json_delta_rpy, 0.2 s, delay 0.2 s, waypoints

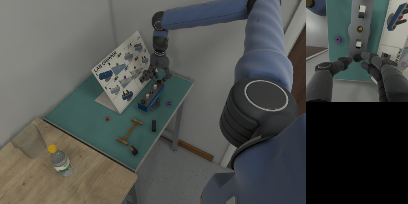R 224 -916 128, 0 0 -100, 86 -52 0, 22, tips 0 -23 177, 15 21 178, -15 22 178. Base. Camera 313 60 1071, -4 -65 -76, -100 5 0

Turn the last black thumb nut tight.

{"arm": {"position": {"x": -0.3, "y": -2.4, "z": 0.4}, "rotation": {"roll": 0.1, "pitch": 0.0, "yaw": 46.4}, "grip": 0.14, "thumb": {"thumb_x": 0.0, "thumb_y": 0.0, "thumb_z": -0.1}, "index": {"index_x": 0.0, "index_y": -0.1, "index_z": -0.4}, "middle": {"middle_x": 0.0, "middle_y": 0.7, "middle_z": -0.5}}, "base": {"forward": 0.1, "left": 0.0, "turn_left": 0.0}}
